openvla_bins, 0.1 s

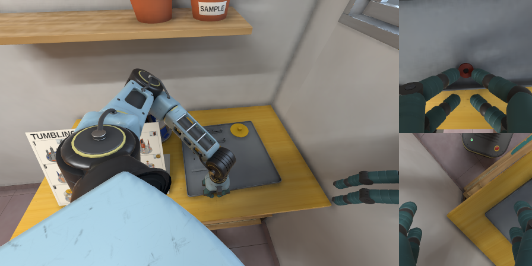R 330 141 282, 0 64 76, -85 -41 35, 112, tips 19 -66 131, 19 66 131, -19 66 131, -19 -66 131. L 61 227 623, 0 64 76, 100 -6 6, 13, tips 19 15 131, 19 -15 131, -19 -14 131, -19 14 131. Base. Head 49 50. Camera 1468, 0 -64 -77

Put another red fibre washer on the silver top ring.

128 128 128 128 128 128 255 128 128 128 128 128 128 128 128 128 128 128 128 128 128 128 128 128 128 31 128 128 128 128 128 128 128 128 128 128 128 128 128 128 128 128 128
